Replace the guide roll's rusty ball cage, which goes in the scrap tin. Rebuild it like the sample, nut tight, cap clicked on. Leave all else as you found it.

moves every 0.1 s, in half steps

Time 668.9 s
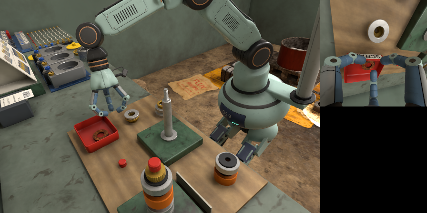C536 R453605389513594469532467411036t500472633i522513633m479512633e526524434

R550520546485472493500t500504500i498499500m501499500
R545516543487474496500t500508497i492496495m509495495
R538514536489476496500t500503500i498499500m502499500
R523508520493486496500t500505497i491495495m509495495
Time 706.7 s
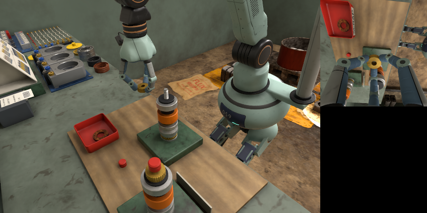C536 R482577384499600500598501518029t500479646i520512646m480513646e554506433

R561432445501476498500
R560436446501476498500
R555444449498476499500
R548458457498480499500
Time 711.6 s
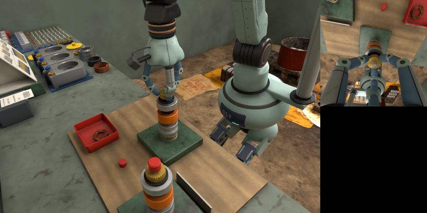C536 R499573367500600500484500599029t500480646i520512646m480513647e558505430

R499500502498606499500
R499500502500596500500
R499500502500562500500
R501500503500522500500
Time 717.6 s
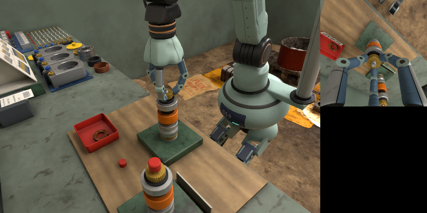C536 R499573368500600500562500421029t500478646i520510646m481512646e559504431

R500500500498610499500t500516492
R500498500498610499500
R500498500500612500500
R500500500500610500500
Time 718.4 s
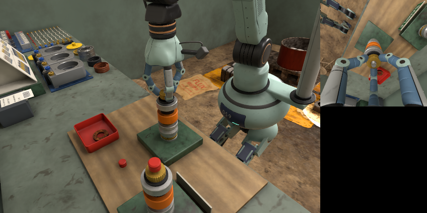C536 R499573368500600500417500445029t500478646i520511646m481512646e559504431

R500500500500610500500
R500500500500610500500
R500498500498610499500
R500498500498612499500
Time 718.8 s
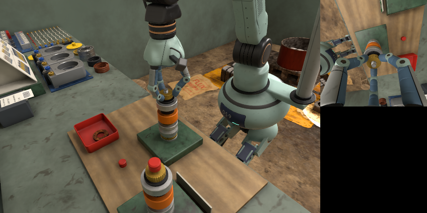C536 R499574368500600500403500524029t500478646i520511646m481512646e559504431

R499498502500612500500
R499498502500610500500
R500498500498612499500t500516493i478492488m520485488
R499498502498612499500
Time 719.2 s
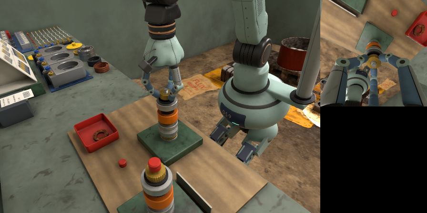C536 R499574368501600500452500588029t500478646i520511646m481511646e559504431

R499498502500610500500
R500498500500610500500
R500498500500610500500
R500498500499604502500
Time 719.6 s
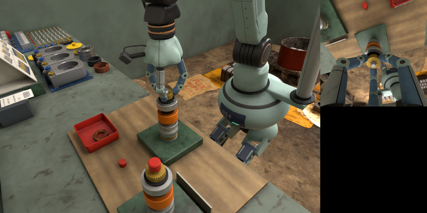C536 R499574368501600500531500595029t500478646i519511646m480511646e558505430

R500498500499564502500
R500498500500524500500
hold
R500498500500500500500
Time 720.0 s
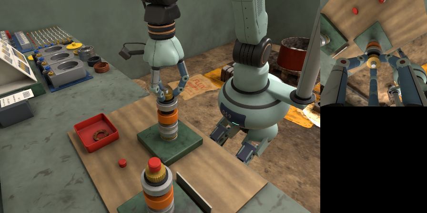C536 R499574368501600500549500587029t500478646i519511646m480511646e558504430

Ri479491489m521487488
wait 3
R500496500
hold
hold
R502496501499486502500t500508497i489495495m511493495
R500496500500464500500t500499500i499500500m501500500
R500498500500434500500t500498500i502501500m499501500
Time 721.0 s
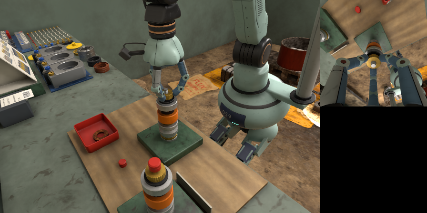C536 R499573368500600500538500593030t500477646i520512646m479511647e559504431

R500498500500408500500t500496500i504502500m497502500
R502498501502396501500t500495500i505502500m496503500
R500500500502390501500t500494500i505502500m496504499
R500502500500390500500t500497500i503501500m497502500
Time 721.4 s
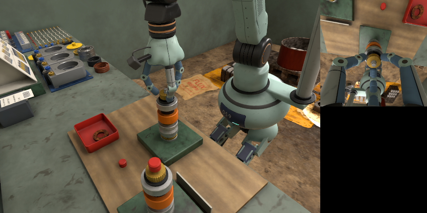C536 R499573368500600500475500597039t500472646i523514646m476513647e558504430

R500500500500394500500m499501500
R500500500500394500500
R500500500500392500500
R500500500500392500500
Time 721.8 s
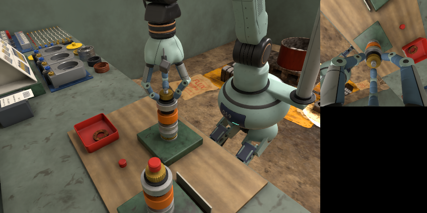C536 R499573368500600500408500540044t500470646i526515646m474515647e559504431

R500500500502392501500
R500500500502392501500
R500500500500390500500
R500500500500392500500
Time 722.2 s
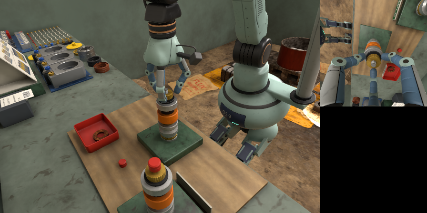C536 R499573368500600500405500470044t500470646i526515646m474515647e559504431

R499500502502394501500
R500500500502392501500
R500500500500390500500
R500500500500392500500
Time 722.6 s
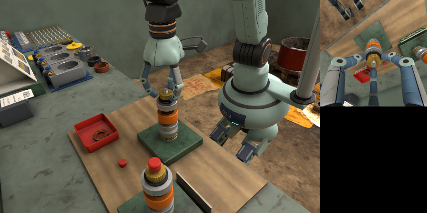C536 R499573368500600500465500406044t500470646i526515646m474515647e559504431

R500500500502392501500
R500500500502394501500
R500500500500392500500
R500500500500390500500
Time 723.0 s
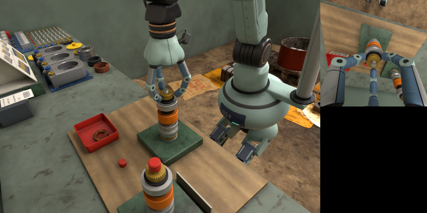C536 R499573368500600500543500410044t500470646i526515646m474515647e559504431

R500500500502392501500
R500500500502392501500
R500500500500394500500
R500500500500392500500
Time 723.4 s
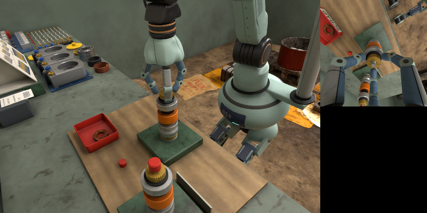C536 R499573368500600500595500469044t500470646i526515646m474515647e559504431

R500500500500392500500
R500500500500392500500
R500500500500398500500
R500500500499438502500
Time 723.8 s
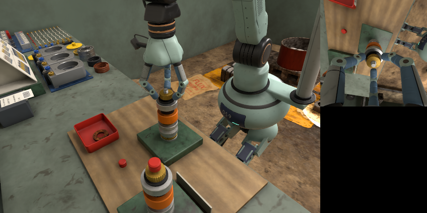C536 R499573368501600500590500545044t500470646i526515646m474515647e559504431

R500500500499476502500
hold
hold
hold
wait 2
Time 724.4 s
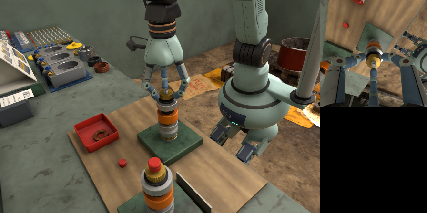C536 R499573368500600499584500554044t500470646i526515646m474515647e559504431

R500502500
hold
hold
hold
R500500500500506500500t500505500i496498500m505497500
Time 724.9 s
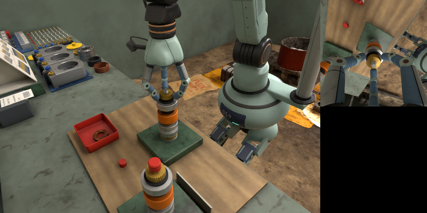C536 R499573368500600499584500554044t500470646i526515646m474515647e559504431

R500500500500512500500
R500500500500516500500
R500500500500520500500t500505500i496498500m505497500
R500500500500520500500i496498500m501500499
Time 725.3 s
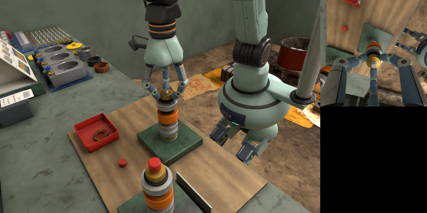C536 R499573368500600499589500545035t500475646i522513646m478513647e559504431

R500500500500522500500t500499500i499499500
R500500500500536500500t500506498i492496497m509494496
R500500500501552498500t500511495i486493493m516490493
R500500500500576500500t500513495i485492493m516490493
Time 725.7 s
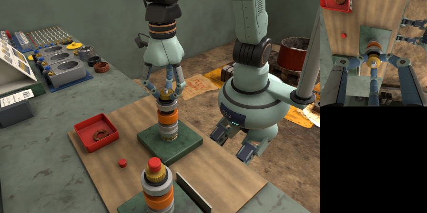C536 R499574368500600500598500518030t500477646i520511646m480512646e559504431

R500500500500598500500
R499500502498608499500i484492492m515489492
R499500502498612499500t500513494i482492491m517488491
R500500500500610500500t500515493i480490489m519487489
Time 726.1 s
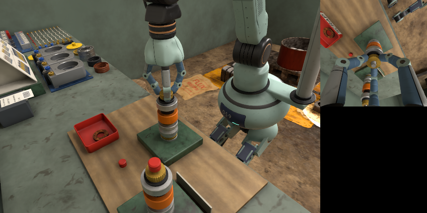C536 R499574368500600499583500445029t500477646i520511646m481512646e559504431

R500500500500612500500t500516493i480490489m520486489
R500500500498610499500
R500500500498612499500
R500500500501612498500
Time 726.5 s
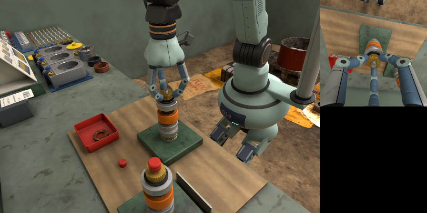C536 R499574368499600500515500401029t500478646i520511646m481512646e559504431

R500500500501612498500
R500500500498612499500
R500498500497612501500
R500500500500612500500
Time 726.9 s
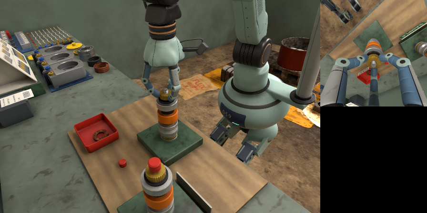C536 R499574368500600500438500422029t500478646i520510646m481512646e559504431

R500500500500612500500
R500498500498610499500
R500500500498610499500
R500500500498610499500
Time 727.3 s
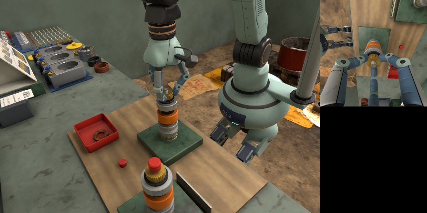C536 R499574368500600500400500493029t500478646i520510646m481512646e558504430

R500500500500610500500
R500500500500610500500
R500500500497610501500
R500498500497612501500
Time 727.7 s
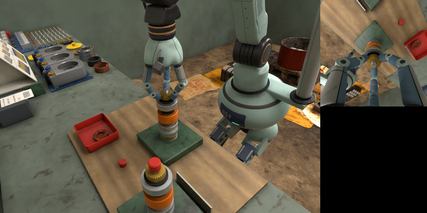C536 R499574368500600500427500568029t500478646i520510646m481512646e559504431

R500498500500612500500
R500500500500610500500
R500500500500610500500i479491490m520485488
R499498502498612499500
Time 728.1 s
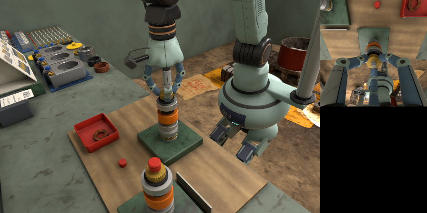C536 R499574368500600500501500600029t500478646i520510646m481512646e558504431

R499500502500604500500
R500500500500564500500
R500498500500522500500
Rt500511496i486495494m514489493
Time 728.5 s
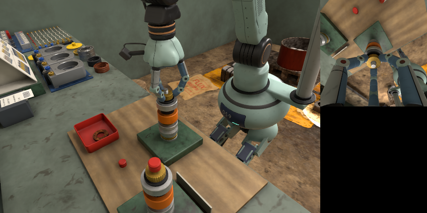C536 R499574368501600500549500587029t500477646i520511646m481512646e559504431

hold
hold
R500500500t500511495m515490492
R500500500500492500500t500506497i493497497m508495496
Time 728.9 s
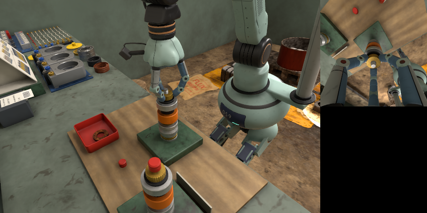C536 R499574368500600500549500587030t500477646i520511646m480511646e559504431

R500500500500478500500t500501500i500499500m501500500
R500500500500452500500t500498500i502501500m498501500
R500500500500420500500t500496500i504502500m497502500
R500500500502400501500t500494500i505503500m495503500
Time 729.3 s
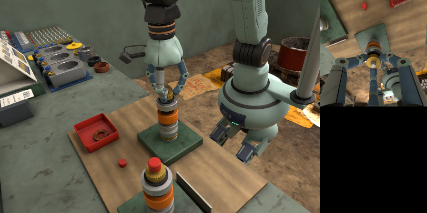C536 R499574368501600500515500599035t500474647i522513646m478512647e558504431

R500500500501392503500t500495500i505503500m495503500
R500500500500390500500t500497500i503502500m497502500
R500500500500392500500
R500500500500390500500
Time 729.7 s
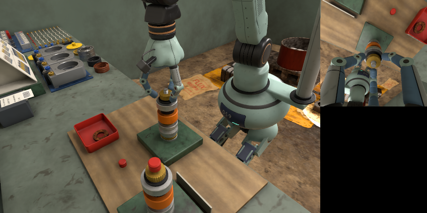C536 R499574368500600500447500585044t500470647i526515646m474515647e559504431

R500500500500392500500t500501500
R500500500502394501500
R500500500502392501500
R500500500500392500500
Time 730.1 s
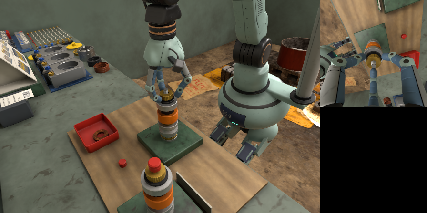C536 R499574368500600501401500511044t500471646i526515646m474515647e559504431

R500500500500392500500
R500500500500392500500
R500500500502392501500
R500500500502394501500
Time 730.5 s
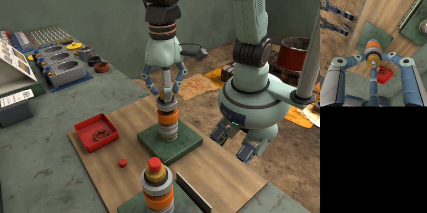C536 R499574368500600500424500435044t500471646i526515646m474515647e559504431

R500500500500392500500
R500500500500394500500
R500500500502392501500
R500500500502392501500
